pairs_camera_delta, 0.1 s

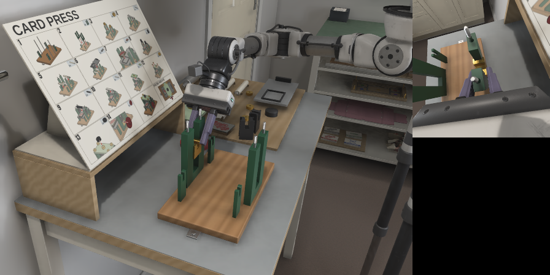R -22 1 897, -28 95 -17, -92 -22 32, 25. Base. Camera 550, 4 -87 -48

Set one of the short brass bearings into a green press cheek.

position x=+0 y=+14 z=+9 rotation rx=-6.2 ry=-1.5 rz=+2.2 grip=-5 | base forward=+0 left=+0 turn_left=+0.0
